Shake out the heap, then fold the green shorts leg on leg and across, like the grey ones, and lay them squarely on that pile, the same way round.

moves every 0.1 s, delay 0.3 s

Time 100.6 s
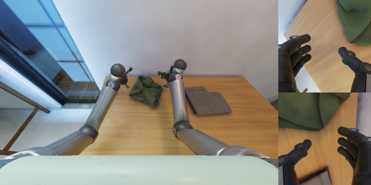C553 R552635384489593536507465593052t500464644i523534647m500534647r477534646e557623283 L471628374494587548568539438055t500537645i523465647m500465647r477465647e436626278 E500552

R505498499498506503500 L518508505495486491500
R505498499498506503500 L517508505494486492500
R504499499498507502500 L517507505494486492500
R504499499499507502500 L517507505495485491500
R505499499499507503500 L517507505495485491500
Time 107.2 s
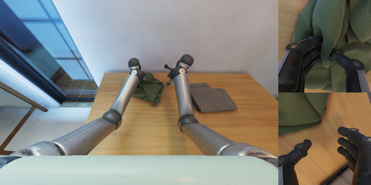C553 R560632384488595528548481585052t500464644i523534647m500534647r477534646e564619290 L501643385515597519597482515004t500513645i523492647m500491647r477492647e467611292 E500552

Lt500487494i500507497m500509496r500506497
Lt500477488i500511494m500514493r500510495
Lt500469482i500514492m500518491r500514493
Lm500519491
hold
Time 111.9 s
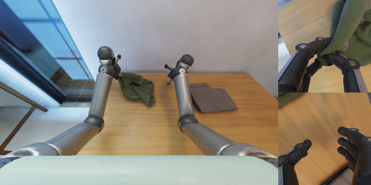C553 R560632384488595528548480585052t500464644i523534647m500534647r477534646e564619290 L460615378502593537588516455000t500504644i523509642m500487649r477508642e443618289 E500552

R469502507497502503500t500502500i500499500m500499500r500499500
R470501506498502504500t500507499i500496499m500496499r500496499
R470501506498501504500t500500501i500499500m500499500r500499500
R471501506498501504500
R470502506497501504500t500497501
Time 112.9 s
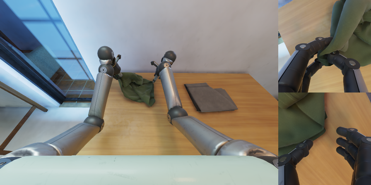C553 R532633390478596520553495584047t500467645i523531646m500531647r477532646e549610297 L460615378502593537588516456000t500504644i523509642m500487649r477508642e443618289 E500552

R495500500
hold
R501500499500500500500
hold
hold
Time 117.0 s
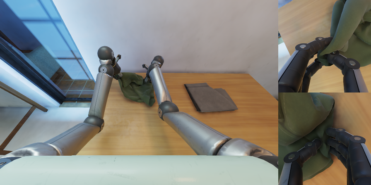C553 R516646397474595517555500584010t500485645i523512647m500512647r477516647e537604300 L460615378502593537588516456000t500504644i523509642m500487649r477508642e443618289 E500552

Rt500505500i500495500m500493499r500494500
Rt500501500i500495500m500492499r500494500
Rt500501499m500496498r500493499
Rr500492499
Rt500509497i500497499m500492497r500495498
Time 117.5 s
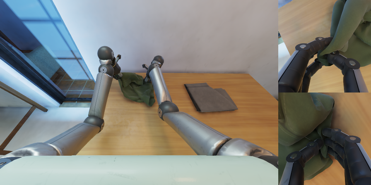C553 R516645397474595517555500584001t500488646i523504647m500507649r477510648e537604300 L460615378502593537588516456000t500504644i523509642m500487649r477508642e443618289 E500552

Rt500519492i500492496m500487495r500491496
Rt500527486i500488493m500482492r500488493
Rt500529483i500487493m500480490r500487492
hold
Ri500496498m500477489r500492496
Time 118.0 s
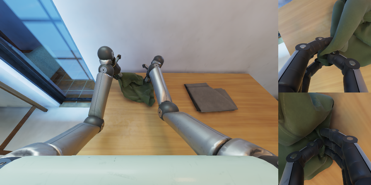C553 R517645397474595517555500584000t500489646i523500646m500506649r477504647e537604300 L460615378502593537588516456000t500504644i523509642m500487649r477508642e443618289 E500552

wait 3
Rt500523486
hold
R501496498
R503486498
R505480498
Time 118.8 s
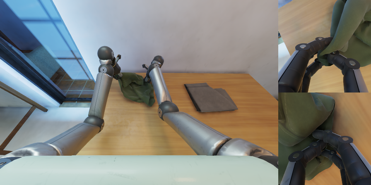C553 R516646397474595517555500584000t500495644i523488640m500510649r477496643e537604300 L460615378502593537588516456000t500504644i523509642m500487649r477508642e443618289 E500552

R506478497
R507479496501499499500
R508481495502497498500
R509483495503494497500
R509483494505492496500
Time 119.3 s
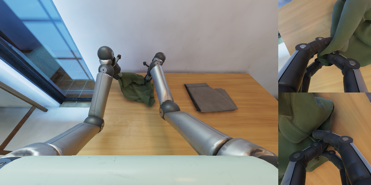C553 R518638396474595517555500584000t500497643i523488640m500511650r477494642e539604301 L460615378502593537588516456000t500504644i523509642m500487649r477508642e443618289 E500552

R510483493505491495500
R511484492505491495500
R513485492506491495500
R514486491505490495500
R515486490505490495500
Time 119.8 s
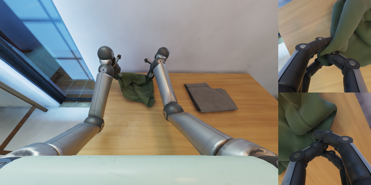C553 R523628394478595521545490589000t500497643i523488640m500511650r477493642e544606300 L460615378502593537588516456000t500504644i523509642m500487649r477508642e443618289 E500552

R516486489505491495500
R517488488506491495500
R518488488506491495500
R519489487505491495500
R520490486505491495500
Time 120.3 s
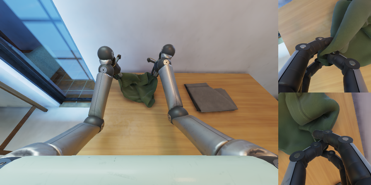C553 R531620389483595528527477594000t500497643i523488640m500511650r477493642e551611297 L460615378502593537588516455000t500504644i523510642m500487649r477508642e443618289 E500552

R516494489504493496500
R507497495m500474488
R501500498500499499500
hold
hold
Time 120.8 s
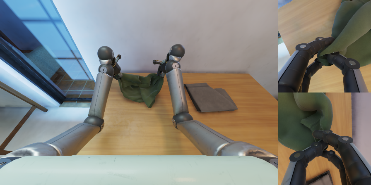C553 R540615384486593535510466594000t500498643i523488640m500511650r477493641e557616293 L460615378502593537588516455000t500504644i523510642m500487649r477508642e443618289 E500552

hold
hold
hold
hold
hold
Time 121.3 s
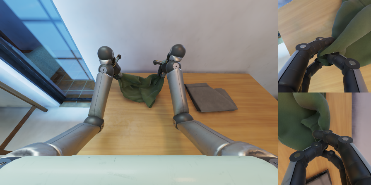C553 R541615383487593535508466594000t500498643i523488640m500511650r477493641e557616293 L460615378502593537588516455000t500504644i523510641m500487649r477508642e443618289 E500552

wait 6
R500499499 L500499499
R500495499e503492504 L500496499e502494501
R500490499e503486503 L500490499e502488501
R501484499e500481502 L500484498e501482501
R500480498e499478502 L500479498e500478502
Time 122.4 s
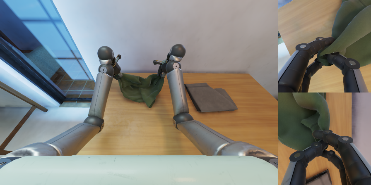C553 R541615383487593535508466594000t500498643i523488640m500511650r477493641e557616293 L460615378502593537588516456000t500504644i523510641m500487649r477508642e443618289 E500552

R500475498e500475504 L500475499e500475504
R500474499e500474505 L500474499e501475505
R500476499e499475504 L500476499e501476504
R500478499e499476503 L500478499e501477502
R500479499e499477502 L500479499r500504498e501477502
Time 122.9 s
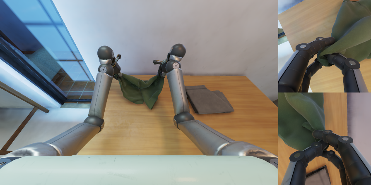C553 R541614383487593535508466594000t500498643i523488640m500511650r477493641e558614293 L460614378502593537588516456000t500504644i523510641m500487649r477508642e443617289 E500552

R500479499e499477503 L500480498e501478502
R500480499e499478502 L500481498e501479501
R500480499e499477502 L500480499e501478502
R500480498e499477502 L500479499e501478502
R500479498e499477503 L500479499e501477502
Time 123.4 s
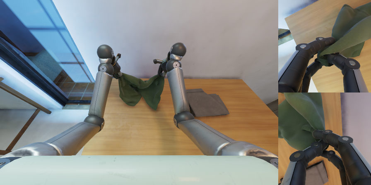C553 R541613383487593535508466594000t500498643i523488640m500511650r477493641e558615294 L460613378502593537588516456000t500504644i523510641m500487649r477508642e443618290 E500552

R500479499e499477503 L500480498e500478502
R500481499e499478503 L500481498e500479502
R500482499e499478502 L499481499e501479501
R500481498e499477502 L499480499e501478502
R500479498e499477503 L500480498e501478502
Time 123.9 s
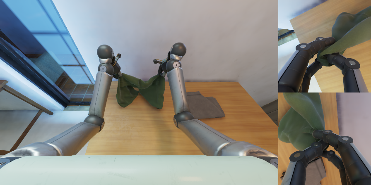C553 R541613383487593535508466594000t500498643i523488640m500511650r477493641e558615294 L460613378502593537588516456000t500504644i523510641m500487649r477508642e443618290 E500552

R500479498e499477503 L500480498e501478502
R500483499e499478501 L500483499e501479500
R500489499e499482500 L500489499e501483499
Re499490501 L500494499e501490500
R500499498 L500498499e501496502
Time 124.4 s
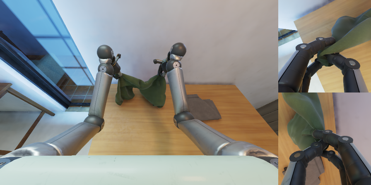C553 R541613383487593535508466594000t500498643i523488640m500511650r477493641e558615293 L460613378502593537588516455000t500504644i523510641m500487649r477508642e443618289 E500552

Le501499503
R500499499
hold
hold
hold
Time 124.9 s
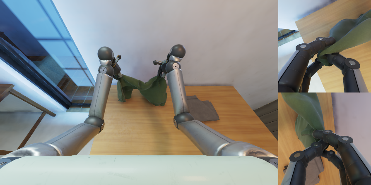C553 R541615383486593535508466594000t500498643i523488640m500511650r477493641e558616293 L460615378502593537588516455000t500504644i523510641m500487649r477508642e444619288 E500552

hold
hold
hold
hold
hold
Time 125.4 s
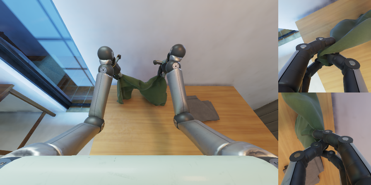C553 R541615383487593535508466594000t500498643i523488640m500511650r477493641e558616293 L460615378502593537588516455000t500504644i523510641m500487649r477508642e444619289 E500552

hold
hold
R501494497503500499500 L498494497503504503500
R502488496506499499500 L497488496505507506500
R502485495507499499500 L496485495506508507500
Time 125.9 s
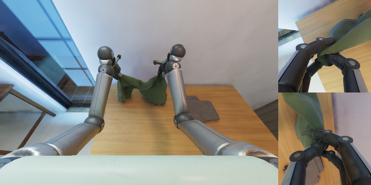C553 R541615383487593535508466594000t500498643i523488640m500511650r477493641e558616293 L460615378502593537588516455000t500504644i523510641m500487649r477508642e444619289 E500552

R502485494507499498500 L496485495506509508500
R503486495507499498500i500499500 L496486496506509508500
R503486496506499499500 L496486497506509507500
R502486496506499499500 L496487496506508507500
R502486495507499498500 L496487496506508508500
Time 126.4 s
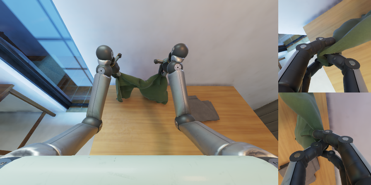C553 R541609382488589543506457590000t500498643i523488640m500511650r477493641e560617291 L459609377497590544580529447000t500504644i523510641m500487649r477508642e440619288 E500552

R502486495507499498500 L496486496505509508500
R503486495507499499500 L496486495505509507500
R503486495507499499500 L496486495506508507500
R502486495507499498500 L495486496506508508500
R501486495507499498500 L495486496506509508500
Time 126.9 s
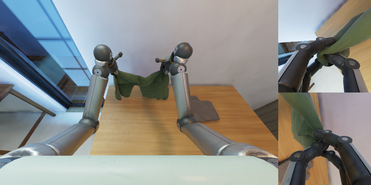C553 R543602380489584553503447585000t500498643i523487640m500512650r477493641e563618289 L457602376492584554567544440000t500504644i523510641m500487649r477508642e436619287 E500552

R502487496507499498500 L495486496506509508500
R503487496506499499500 L496486496506508507500m500525489
R503486495506499499500 L496486496506508507500
R502486495507499498500 L496487496506508508500
R502487495507499498500 L496487496506508508500
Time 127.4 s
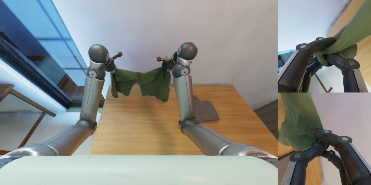C553 R544593379490576564500435576000t500498643i523487640m500512650r477493641e565620288 L454593375490576565547561436000t500504644i523510641m500487649r477509642e434620286 E500552

R502486495507499499500 L495486496506509508500
R503486495507499499500 L495486496505509507500
R503486496507499498500 L496487496505508507500
R503487496507499498500 L496486496506508508500
R502487495507499499500 L495486496506508508500
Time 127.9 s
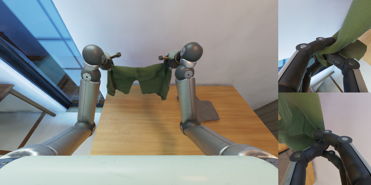C553 R545586377491568573497427568000t500498643i523487640m500512650r477493641e567620287 L452586374491567574527573437000t500504644i523510641m500486649r477509642e432621285 E500552

R502487495506499499500 L496487496506508507500
R501493496504499499500 L497493497504505505500
L499498498
R500500499
hold
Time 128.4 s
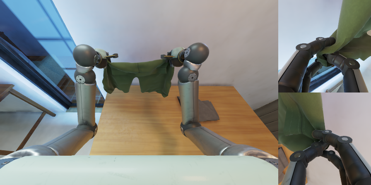C553 R547579376491559580494419559000t500498642i523487640m500512650r477493641e567621286 L450579373494559581508581442000t500503644i523510641m500486649r477509642e435623283 E500552

hold
hold
hold
L501500498
L501500498
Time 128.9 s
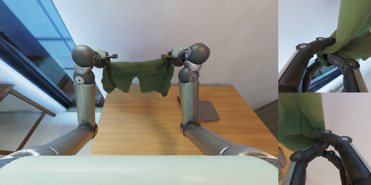C553 R547577375490557581494418557000t500498642i523487640m500512650r477493641e567621285 L449577372494557582504582443000t500503644i523510641m500486649r477509642e435623282 E500552

hold
hold
hold
hold
hold
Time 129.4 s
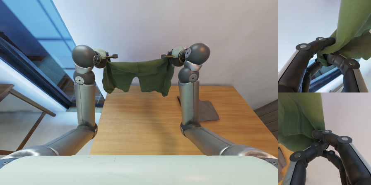C553 R547577375490557581494418557000t500498642i523487640m500512650r477493641e567622285 L450577372494557582504582443000t500503644i523510641m500486649r477509642e435623283 E500552

hold
E500492
E500478
E500469
E500474
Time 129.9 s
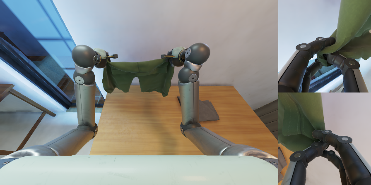C553 R547577375490557581494418557000t500498642i523487640m500512650r477493641e567621285 L450577372494557582504582443000t500503644i523510641m500486649r477509642e435623283 E500552

hold
hold
hold
hold
hold
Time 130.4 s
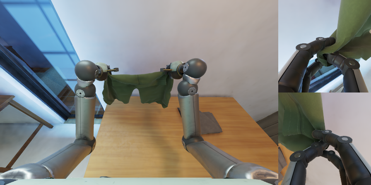C546 R547580374490557581494418557000t500498642i523487640m500512650r477493641e567624284 L450580371494557582504582443000t500503644i523510641m500486649r477509642e435625281 E500545

hold
R503490489 L498490488
R505480482501500500500 L496480482501500500500
R504470494507500500500 L497470493507500500500
R502467509512500501500 L498467509512500501500
R500479511509500501500 L498479511509500501500
R499500502501500500500 L498501502501500500500
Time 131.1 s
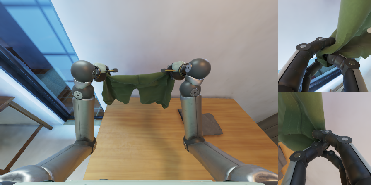C546 R548575370490557582493418556000t500498642i523487640m500512650r477493641e569623285 L449575367495556583504583444000t500503644i523510641m500486649r477509642e437624282 E500545

R500544482489501499500 L499545482489500499500
R502578465481501498500 L501578466480500499500
R503559470485500498500 L502558472485500500500
R502516489496500499500 L501513490496500500500
R500460518510500501500e494483527 L498459517511500501500
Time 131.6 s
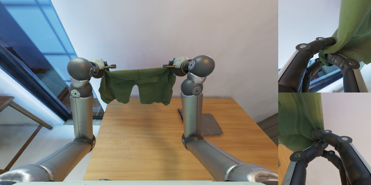C546 R548574370490554584494416553000t500499642i523487640m500512650r477492641e569623284 L449575367495553585505585447000t500503644i523510641m500486649r477509642e436625280 E500545

R499425535519500502500 L497424535520500501500
R499441526515500502500 L497441527515500501500
R500485505504500500500 L499483506504500501500
R501541478490500499500 L501538479491501500500
R502576462481501498500 L502574463482501499500
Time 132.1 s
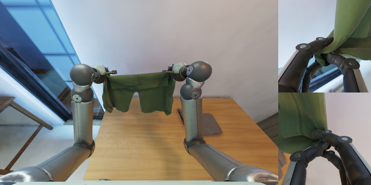C545 R548572372490552585494414551000t500499642i523487640m500512650r477492641e568623286 L449573368494551586504586449000t500503644i523510641m500486649r477509642e434624283 E500545

R502559470486501498500 L501558471485500499500
R501514491497500499500 L500512493496500500500
R500461519509500501500 L498459520510500501500
R499426535518500502500 L497424536520500502500
R499442525515500502500 L498440526516500501500
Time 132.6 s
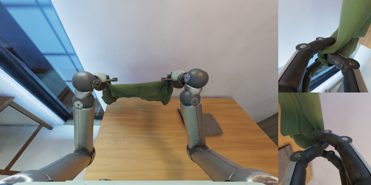C545 R548588364491563577493422562000t500499642i523487640m500512650r477492641e572628277 L449589361495563578505578437000t500503644i523510641m500486649r477509642e436631273 E500545

R500484504505500500500 L499483504505500500500
R501540478491500499500 L501538478491500499500
R502576462481500498500e518525461 L502573463481500499500
R502560470485500498500 L501557473485500500500
R501521492495500499500 L500519494495500500500
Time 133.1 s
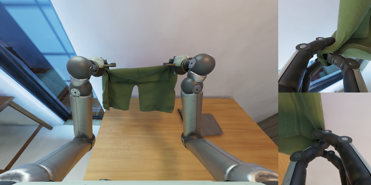C546 R548567373490548587495412548000t500499642i523487640m500512650r477492641e567621286 L449568370495548588504588452000t500503644i523510641m500486649r477509642e435622283 E500545

R500491519503500500500 L498490521504500500500
R499478537507500501500 L498476539508500501500
R499482540506500501500 L498479542507500501500
R500493533 L498490534
R500499516 L499495518
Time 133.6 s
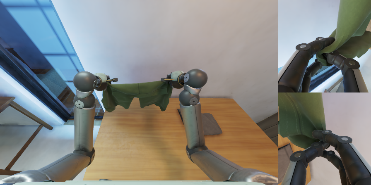C545 R548587368491562578492421561000t500499642i523487640m500512650r477492641e569628279 L449588364495562579505579439000t500503644i523510641m500486649r477509642e435630275 E500545

R501499502
R502499497
hold
hold
hold
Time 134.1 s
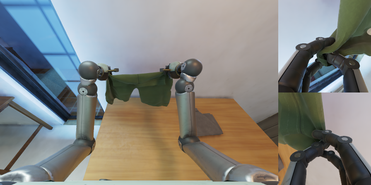C546 R548582381490558581493418557000t500499642i523487640m500512650r477492641e562623284 L448583377495557582504582443000t500503644i523510641m500486649r477509642e435625281 E500545

hold
hold
hold
hold
hold
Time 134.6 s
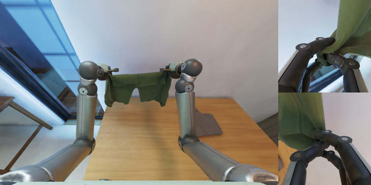C546 R548582381490557581493418557000t500499642i523487640m500512650r477492641e562623285 L448583378495557582504582443000t500503644i523510641m500486649r477509642e435625281 E500545

hold
hold
hold
hold
hold
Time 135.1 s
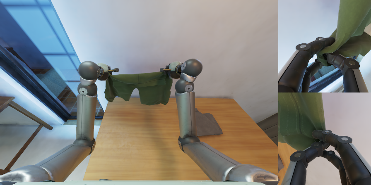C546 R548582381490557581493418557000t500499642i523487640m500512650r477492641e562623285 L448583378495557582504582443000t500503644i523510641m500486649r477509642e435625281 E500545

hold
hold
hold
hold
hold
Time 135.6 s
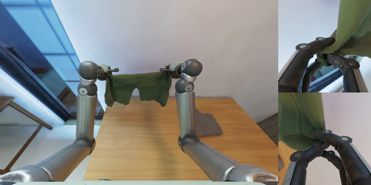C546 R548582381490557581493418557000t500499642i523487640m500512650r477492641e562623285 L448583378495557582504582443000t500503644i523510641m500486649r477509642e435625281 E500545

hold
hold
hold
hold
hold
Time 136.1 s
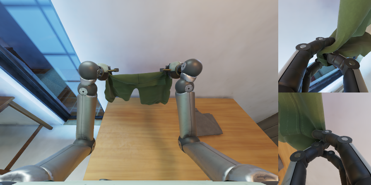C546 R548582381490557581493418557000t500499642i523487640m500512650r477492641e562623285 L448583378495557582504582443000t500503644i523510641m500486649r477509642e435625281 E500545

hold
hold
hold
hold
hold
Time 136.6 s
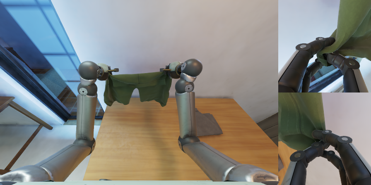C546 R548582381490557581493418557000t500499642i523487640m500512650r477492641e562623285 L448583378495557582504582443000t500503644i523510641m500486649r477509642e435625281 E500545

hold
hold
hold
hold
hold
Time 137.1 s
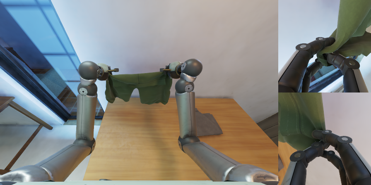C546 R548582381490557581493418557000t500499642i523487640m500512650r477492641e562623285 L448583378495557582504582443000t500503644i523510641m500486649r477509642e435625281 E500545

hold
hold
hold
hold
hold
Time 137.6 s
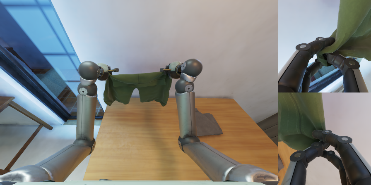C546 R548582381490557581493418557000t500499642i523487640m500512650r477492641e562623285 L448583378495557582504582443000t500503644i523510641m500486649r477509642e435625281 E500545

hold
hold
hold
hold
hold
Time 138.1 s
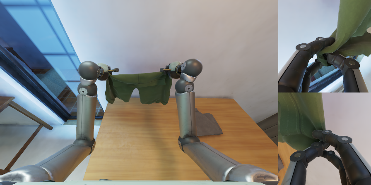C546 R548582381490557581493418557000t500499642i523487640m500512650r477492641e562623285 L448583378495557582504582443000t500503644i523510641m500486649r477509642e435625281 E500545

hold
hold
hold
hold
hold
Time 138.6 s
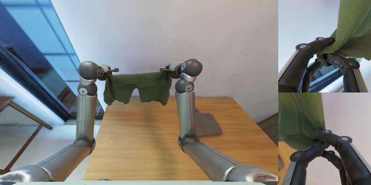C546 R548582381490557581493418557000t500499642i523487640m500512650r477492641e562623285 L448583378495557582504582443000t500503644i523510641m500486649r477509642e435625281 E500545

hold
hold
hold
hold
hold
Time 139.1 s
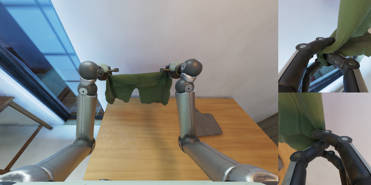C546 R548582381490557581493418557000t500499642i523487640m500512650r477492641e562623285 L448583378495557582504582443000t500503644i523510641m500486649r477509642e435625281 E500545

hold
hold
hold
hold
hold
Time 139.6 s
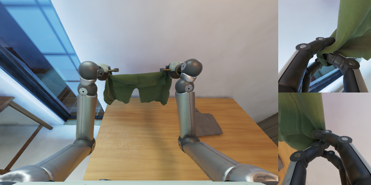C546 R548582381490557581493418557000t500499642i523487640m500512650r477492641e562623285 L448583378495557582504582443000t500503644i523510641m500486649r477509642e435625281 E500545

hold
hold
hold
hold
hold
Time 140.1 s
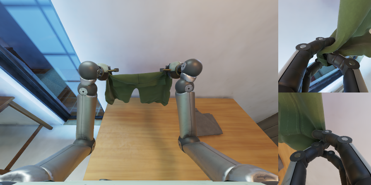C546 R548582381490557581493418557000t500499642i523487640m500512650r477492641e562623285 L448583378495557582504582443000t500503644i523510641m500486649r477509642e435625281 E500545

hold
hold
hold
hold
hold
